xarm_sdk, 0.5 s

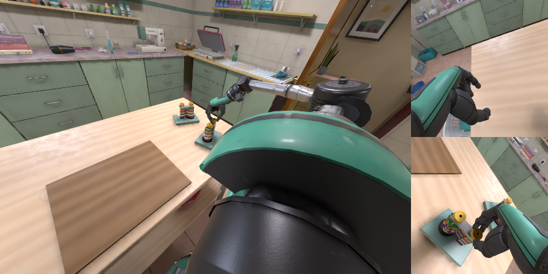R 320 -649 923, 0 0 -100, 95 30 0, 17, tips 11 30 123, 25 61 125, 6 63 125, -10 43 56, -22 42 51. L 549 303 1001, 0 -26 -97, -100 0 0, 31, tips 15 -15 124, 15 -79 125, 6 -44 74, -10 -40 66, -21 -39 60. Base. Head -61 36. Camera 103 -76 1294, 31 -71 -63, -87 -49 12
right.set_servo_cartesian([320.4, -649.0, 922.6, 179.9, 0.0, 107.3])
right.set_gripper_position(151)
right.move_thumb(11.0, 30.0, 123.5)
right.move_index(25.3, 61.0, 125.4)
right.move_middle(6.2, 63.1, 124.7)
right.move_ring(-9.8, 42.7, 56.0)
right.move_little(-22.1, 41.9, 51.1)
left.set_servo_cartesian([549.4, 303.0, 1000.5, -179.9, -14.9, -89.9])
left.set_gripper_position(273)
left.move_thumb(14.7, -15.2, 124.1)
left.move_index(15.3, -78.5, 125.0)
left.move_middle(6.3, -43.5, 74.3)
left.move_ring(-9.6, -40.4, 65.5)
left.move_little(-21.2, -39.3, 59.5)
base.move(0.0, 0.0, 0.0)
head.move(-60.9, 35.7)

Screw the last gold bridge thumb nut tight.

right.set_servo_cartesian([320.7, -649.0, 922.2, 179.9, 0.0, 110.1])
right.set_gripper_position(22)
right.move_thumb(25.4, 61.0, 111.6)
right.move_index(20.2, 44.1, 118.4)
right.move_middle(5.4, 47.2, 117.7)
right.move_ring(-9.9, 43.0, 55.9)
right.move_little(-21.7, 41.6, 51.3)
left.set_servo_cartesian([549.6, 302.7, 1000.6, -179.9, -14.9, -89.9])
left.set_gripper_position(276)
left.move_middle(6.3, -43.5, 74.4)
left.move_ring(-9.6, -40.5, 65.6)
left.move_little(-21.2, -39.5, 59.3)
base.move(0.0, -0.1, 0.0)
head.move(-60.8, 35.7)
